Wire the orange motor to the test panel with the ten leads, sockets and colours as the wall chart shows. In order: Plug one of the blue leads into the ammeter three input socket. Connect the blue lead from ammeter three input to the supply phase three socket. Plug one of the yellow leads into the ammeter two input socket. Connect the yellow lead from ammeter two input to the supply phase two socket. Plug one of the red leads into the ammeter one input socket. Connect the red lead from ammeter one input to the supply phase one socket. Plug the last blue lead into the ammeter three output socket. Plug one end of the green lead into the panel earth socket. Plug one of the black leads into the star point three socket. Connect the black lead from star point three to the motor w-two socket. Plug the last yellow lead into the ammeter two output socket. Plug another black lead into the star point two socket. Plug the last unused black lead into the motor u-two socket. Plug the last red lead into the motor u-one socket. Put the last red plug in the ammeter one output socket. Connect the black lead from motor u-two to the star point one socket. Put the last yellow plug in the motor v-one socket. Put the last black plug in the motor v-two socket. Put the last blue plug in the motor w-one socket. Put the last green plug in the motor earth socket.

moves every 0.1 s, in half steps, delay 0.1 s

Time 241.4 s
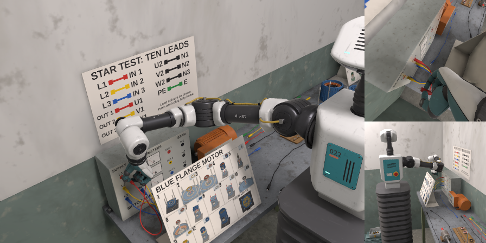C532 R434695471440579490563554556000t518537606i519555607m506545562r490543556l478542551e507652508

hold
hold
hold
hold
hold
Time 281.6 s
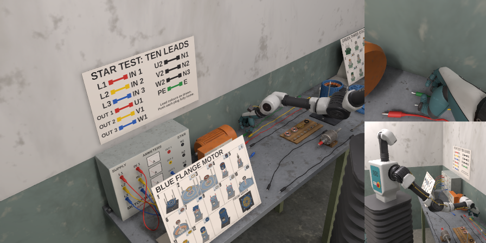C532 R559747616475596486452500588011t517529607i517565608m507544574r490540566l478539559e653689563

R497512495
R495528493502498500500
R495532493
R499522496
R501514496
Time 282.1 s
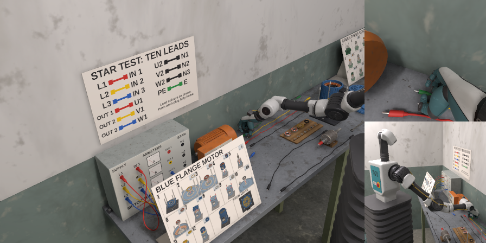C532 R558753615475596486451500587011t517529607i517565608m507544574r490540566l478539559e651689561

R503508496
R502504498
hold
Rt499500500
Rt499505500i501495500
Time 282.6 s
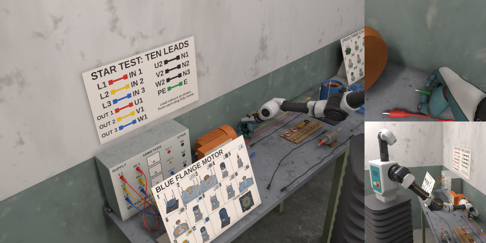C532 R558755615474596486451500587011t518529606i517565608m507544574r490540566l478539559e649689561

hold
Ri501494500
Ri501495500
Rt499502500i501495500
Rt499502500i500495500
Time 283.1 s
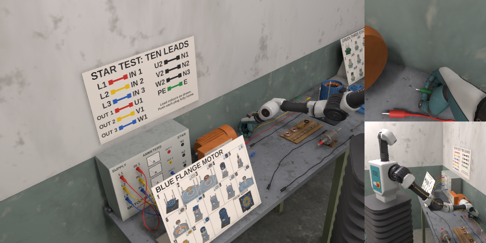C532 R558755615475596486451500587002t518534606i519558608m507544574r490540566l478539559e649689561

Rt499498500i499499499
Rt500506496i501493495m500500499r500500499l500500499
Rt501514492i503487491m500500497r500500497l501500497
Rt502520488i504483488
Rt501514492i503487491m500500497r500500497
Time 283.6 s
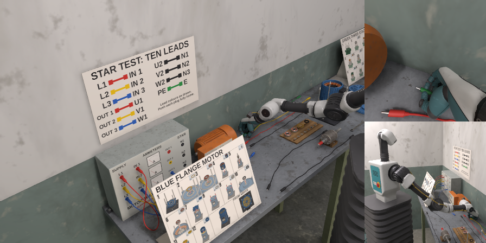C532 R558755615475596486451500587000t519535605i519555607m507544572r490540564l479539557e649689561

Rt500510495i502489494m500500497r500500497l501501498
Rt500508497i502491496m500500497l500500498
Rm500500497r500500497l500500498
Rm500500497r500501497l500500498
Rt500510495i500491495m500500497l500501498
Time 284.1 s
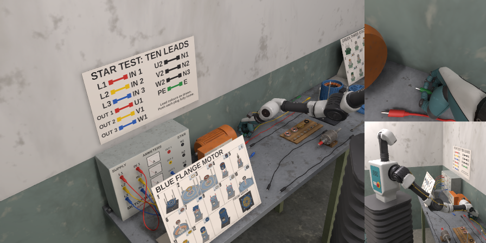C532 R558755615475596486451500587000t519535606i521555608m507544568r490540560l479540554e649689561

Rt500512493i500489493m500500497r500501498l500501498
R500494498t501515491i501486491m500500497r500501498
R500488498t502517490i502484490m500501498l500501499
R500478498t502516490i502485490m500501498l500501499
R500466498502500502500t501511494i502489493m500501498r500501498l500501499
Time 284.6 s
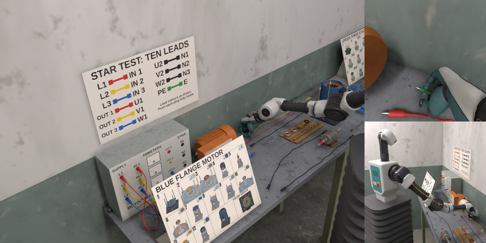C532 R558754615475596486451500587000t518535606i519554608m507544563r490542557l478541552e650689561

R503452495t501508496i502492495l500501499
R506440491499502504500t500508496r500501499
R509428487497504505500
R511418486496506507500t500510495i501491494m500500501
R509406486496506507500t501512493i501489492
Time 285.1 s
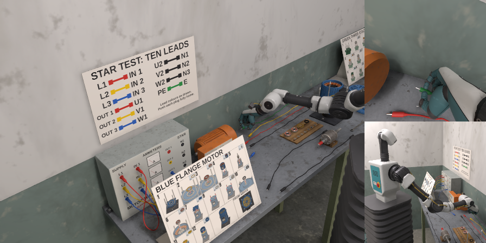C532 R559740614471595486453499588000t519535606i520555608m507545562r490543555l478542551e656689563

R509396487494506509500t501514492i501487491
R506390489494506509500t502516490i502485489
R506388493494506509500t502517489i503484488
R503386495494504511500t502519488i504482486
R505386497494502511500
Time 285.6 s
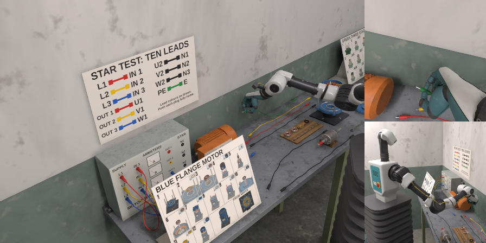C532 R560714612462591484459499591000t519535606i519554608m507545563r490543555l478542551e664684570

R507388497494502511500t502517490i504484488
R506388499494502511500t501515491i503485490
R506388499493500513500t501511494i503489493m500500499r499501500
R506388499493500513500t501508496i502492495
R507386497493500513500
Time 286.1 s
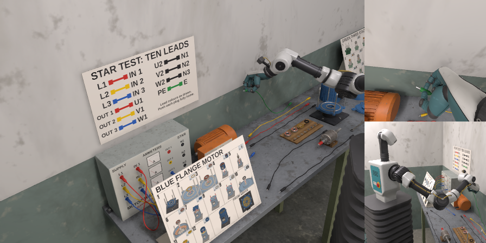C532 R561685612453586480460499592000t519535606i519554608m507545562r490543555l478542550e667673578

R507388497495502513500t500508496
R507388497495502513500
R509390498494502511500
R509388496494502511500
R509388494494504511500
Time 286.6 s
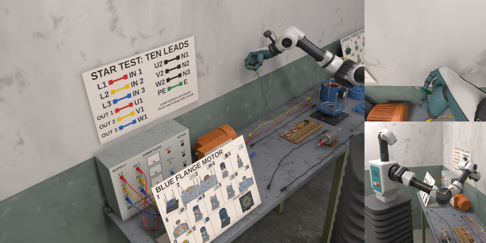C532 R563657612443579476462500592000t519535606i520555608m507545562r489543556l478542550e666662583

R510388492496506511500
R511388488496506511500
R514390482494506509500
R517392477494508509500
R524398464494508507500
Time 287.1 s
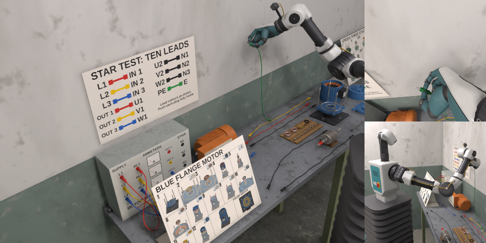C532 R565628610435572476467501594000t519535606i520555608m507545562r489543556l478542550e659653585

R533410448496508507500
R542426435496506507500
R550446427499504506500
R550464425499504504500t501510494i500489492m500500501
R547476428499502504500t501513493i501487491
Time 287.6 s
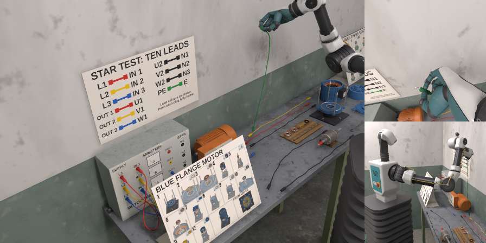C532 R575610595429567478472502596000t519535606i521555608m507545562r489543556l478542550e657645587

R542484437499500504500t502515492i501486490
R536488446501498504500t502517490i501484488
R528492455t503518489i503483487
R522492462502498502500t502519488i504482487
R516494471t502518489i504484488
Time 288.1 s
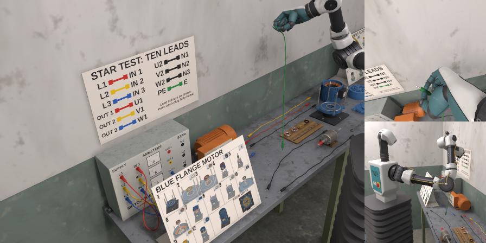C532 R584607581426564479473501596000t519535606i519554608m507545563r489543556l478542550e664642588

R510496482t502513492i503487491m500500499
R504496489t501509495i502491494r500501499
Rt501508496i502492495r500500499
hold
hold
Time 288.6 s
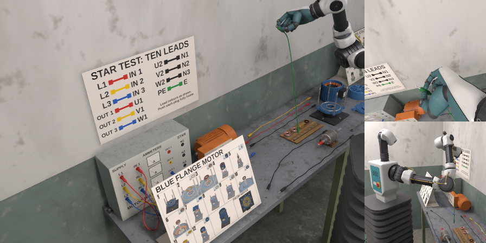C532 R587607578426564479473500596000t519535606i520554608m507545562r490544555l478542550e666641589

hold
R499496496
hold
hold
hold
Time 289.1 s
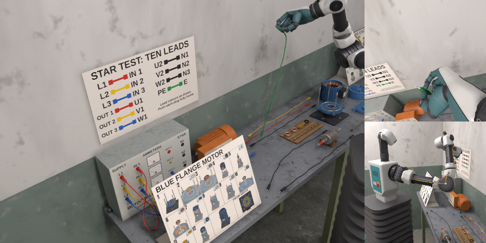C532 R586607578426564479472500596000t519535606i520554608m507545562r490543555l478542550e666641589

hold
R499496496
hold
hold
R499496496
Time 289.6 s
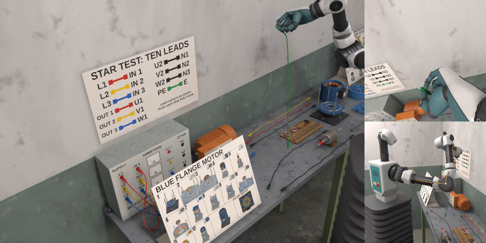C532 R586607578426564479472500596000t519535606i520554608m507545562r490543555l478542550e666641589

hold
hold
R499496496
hold
hold
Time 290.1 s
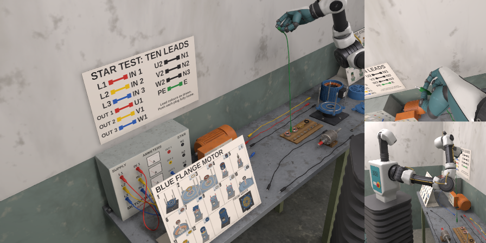C532 R586607578426564479472500596000t519535606i520554608m507545562r490543555l478542550e666641589

hold
hold
hold
hold
hold
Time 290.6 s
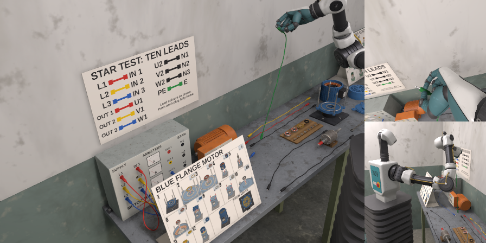C532 R586607578426564479472500596000t519535606i520554608m507545562r490543555l478542550e665641589

hold
hold
hold
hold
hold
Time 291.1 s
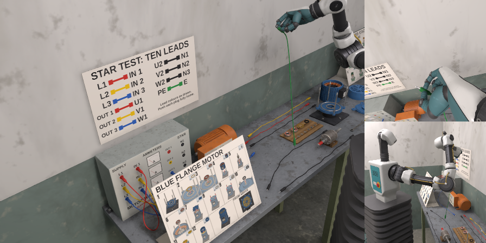C532 R586607578426564479472500596000t519535606i520554608m507545562r490543555l478542550e665641589

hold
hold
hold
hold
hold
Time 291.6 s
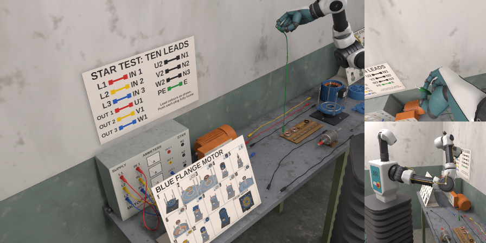C532 R586607578426564479472500596000t519535606i520554608m507545562r490543555l478542550e665641589

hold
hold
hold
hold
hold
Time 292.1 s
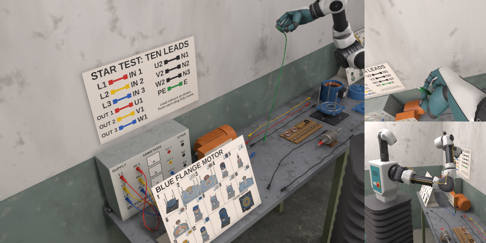C532 R586607578426564479472500596000t519535606i520554608m507545562r490543555l478542550e665641589

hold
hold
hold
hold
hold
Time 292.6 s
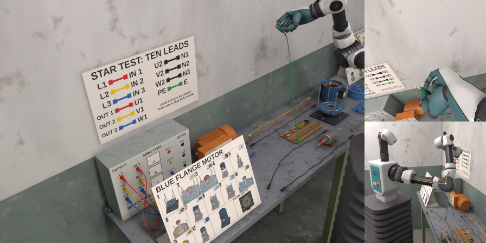C532 R586607578426564479472500596000t519535606i520554608m507545562r490543555l478542550e665641589

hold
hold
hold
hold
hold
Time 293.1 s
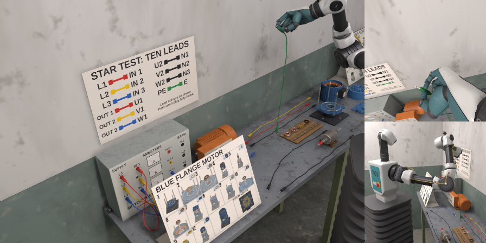C532 R586607578426564479472500596000t519535606i520554608m507545562r490543555l478542550e665641589

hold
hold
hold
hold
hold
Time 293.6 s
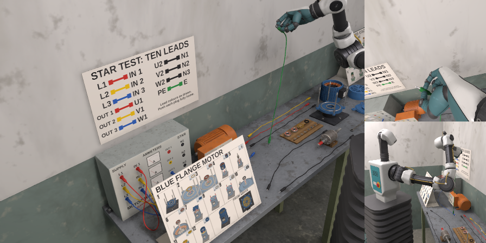C532 R586607578426564479472500596000t519535606i520554608m507545562r490543555l478542550e665641589

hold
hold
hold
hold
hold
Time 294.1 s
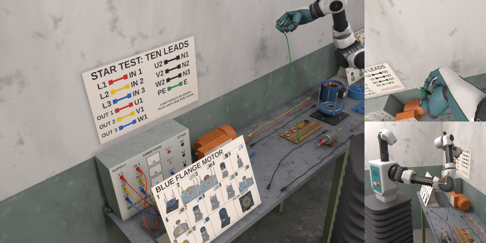C532 R586607578426564479472500596000t519535606i520554608m507545562r490543555l478542550e665641589

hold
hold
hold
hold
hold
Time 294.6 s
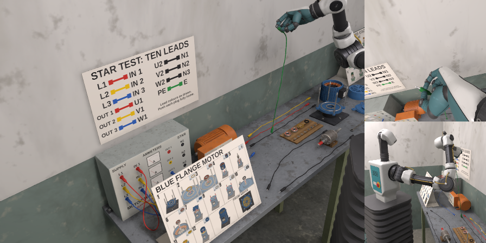C532 R586607578426564479472500596000t519535606i520554608m507545562r490543555l478542550e665641589

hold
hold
Rt502508496i500491494m500500501r500500501
hold
hold
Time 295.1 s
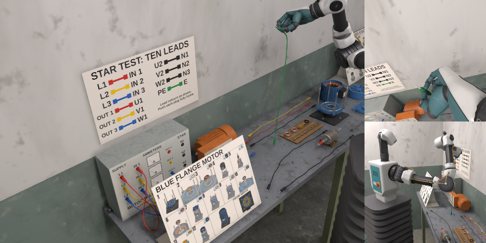C532 R586607578426564479472500596000t520535606i519554608m507545562r490543555l478542550e665641589

hold
hold
hold
hold
hold
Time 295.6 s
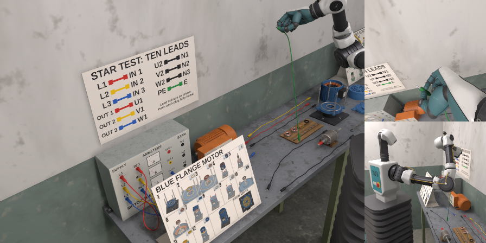C532 R586607578426564479472500596000t520535606i519554608m507545563r490543556l478542550e665641589

hold
hold
hold
hold
hold
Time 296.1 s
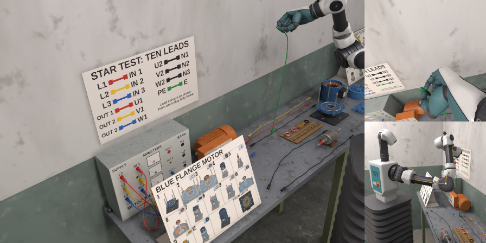C532 R586607578426564479472500596000t520535606i519554608m507545563r490543556l478542550e665641589

hold
Rt500509496i502493496
hold
hold
Ri500492495
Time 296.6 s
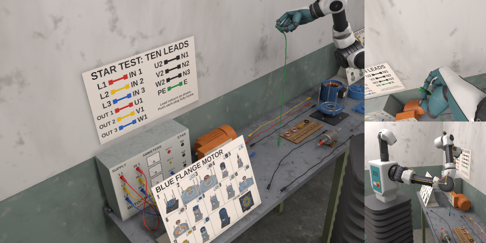C532 R586607578426564479472500596000t520535606i521554608m507545563r490543556l478542550e665641589

hold
hold
hold
hold
hold
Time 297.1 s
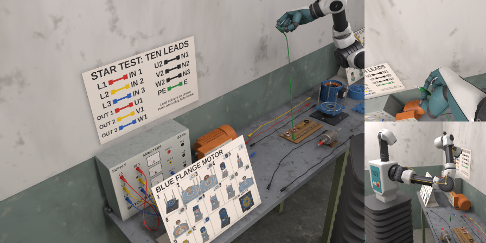C532 R586607578426564479472500596000t519535606i520554608m507545563r490543556l478542550e665641589

hold
hold
hold
hold
hold
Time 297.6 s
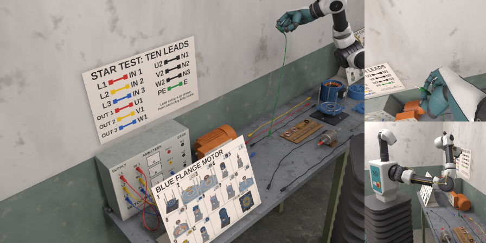C532 R586607578426564479472500596000t519535606i520554608m507545563r490543556l478542550e665641589

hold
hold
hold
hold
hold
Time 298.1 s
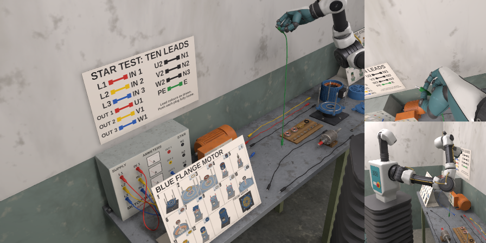C532 R586607578426564479472500596000t519535607i520554608m507545563r490543556l478542550e665641589

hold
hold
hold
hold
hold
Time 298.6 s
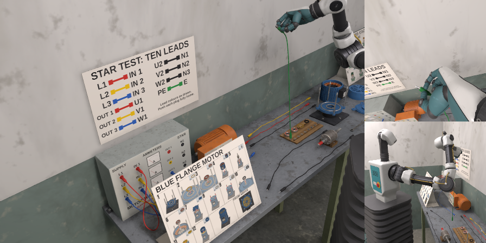C532 R586607578426564479472500596000t519535607i520554608m507545563r490543556l478542550e665641589

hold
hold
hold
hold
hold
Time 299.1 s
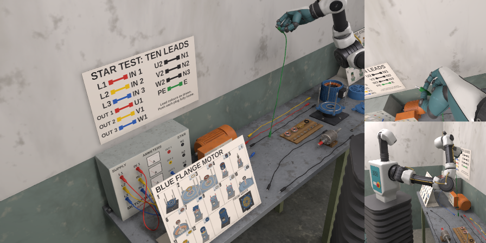C532 R586607578426564479472500596000t519535607i520554608m507545563r490543556l478542550e665641589

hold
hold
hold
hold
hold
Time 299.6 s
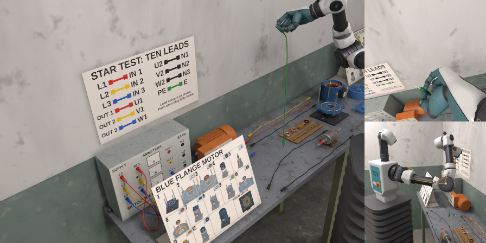C532 R586607578426564479472500596000t519535607i520554608m507545563r490543556l478542550e665641589

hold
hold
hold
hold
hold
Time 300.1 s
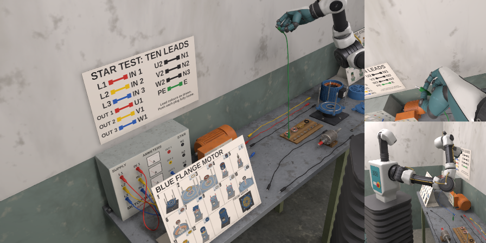C532 R586607578426564479472500596000t519535607i520554608m507545563r490543556l478542550e665641589

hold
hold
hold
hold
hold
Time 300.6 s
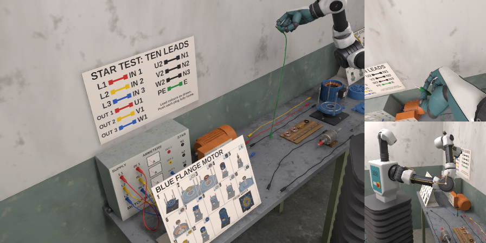C532 R586607578426564479472500596000t519535607i520554608m507545563r490543556l478542550e665641589

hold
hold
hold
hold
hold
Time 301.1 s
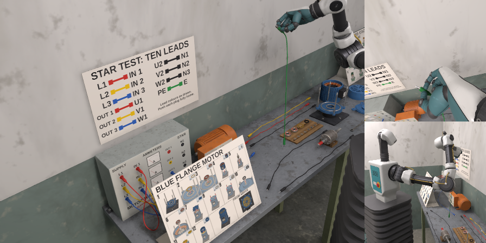C532 R586607578426564479472500596000t519535607i520554608m507545563r490543556l478542550e665641589

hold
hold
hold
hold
Rt501509494
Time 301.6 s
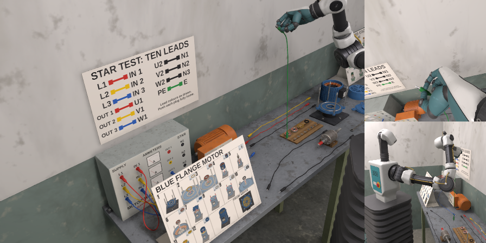C532 R586607578426564479472500596000t519535607i520554608m507545563r490543556l478542550e665641589

hold
hold
hold
hold
hold
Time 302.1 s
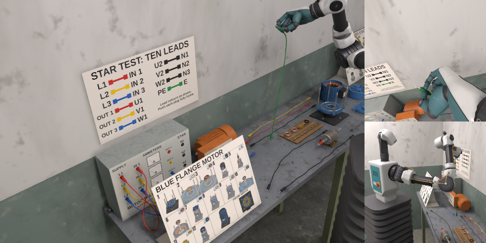C532 R586607578426564479472500596000t520535606i520554608m507545563r490543556l478542550e665641589

hold
hold
hold
hold
hold
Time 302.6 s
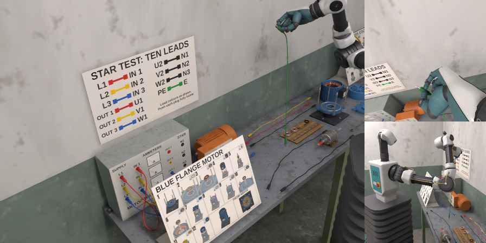C532 R586607578426564479472500596000t520535606i520554608m507545563r490543556l478542550e665641589

hold
R499498496
R497502495498500500500
R497510493494500499500
R496516491491502496500
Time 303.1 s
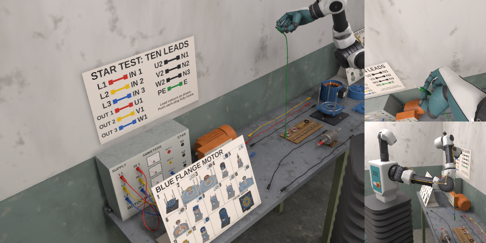C532 R586607578426564478472501596000t520535606i520554608m507545563r490543556l478542550e666641589

R496524489489502496500
R494530489487502493500
R492538488483502492500
R489544485479502492500
R487550485475504491500
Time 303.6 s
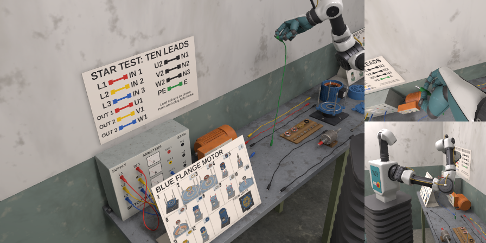C532 R585616576429564471475515596000t520535606i520554608m507545563r490543556l478542550e667644588

R481556484473504490500
R475564485470504488500
R468568485468506487500
R466570489466508487500
R465572491466508487500
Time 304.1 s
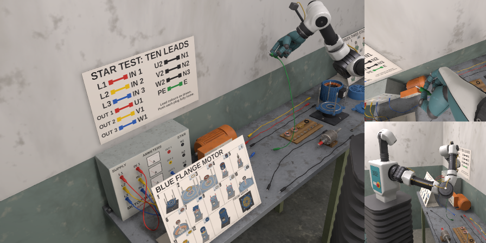C532 R579633572433561458482542589000t520535606i520554608m507545563r490543556l478542550e665651587

R466574495466508487500
R468574497466508487500
R469574502466510485500
R471572504468510485500
R471572504471510484500
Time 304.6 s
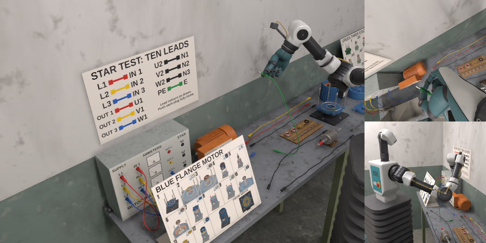C532 R571653572437554444495569572000t520535606i520554608m507545563r490543556l478542551e660663582

R473570505471510484500
R477562503474510487500
R481552502478508489500
R485540501484506491500
R490530500487506491500
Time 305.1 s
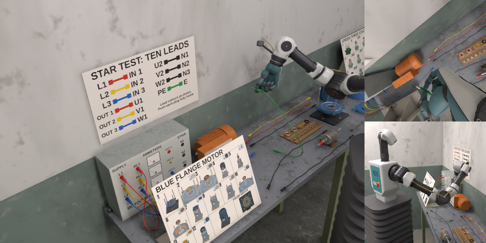C532 R564670573438547437509584554000t520535606i520554608m507545563r490543556l478542551e655672576

R494518499491504494500
R496510499495502497500
R498504498
hold
hold
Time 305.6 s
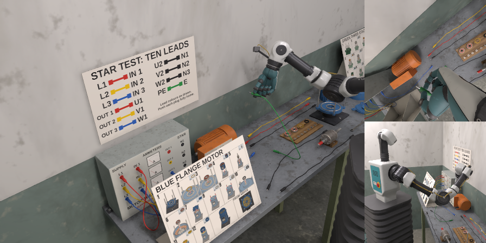C532 R563674574438545436513587548000t520535606i520554608m507545563r490543556l478542551e652674575

hold
hold
hold
hold
R502496498
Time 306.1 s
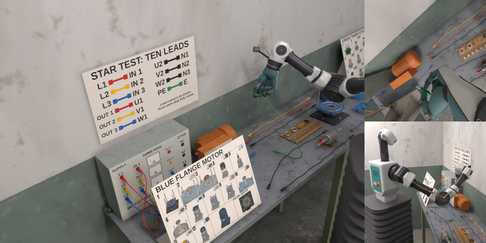C532 R563674574438546436513586548000t520535606i520554608m507545563r490543556l478542551e652674575

hold
hold
R503496496
hold
hold
hold
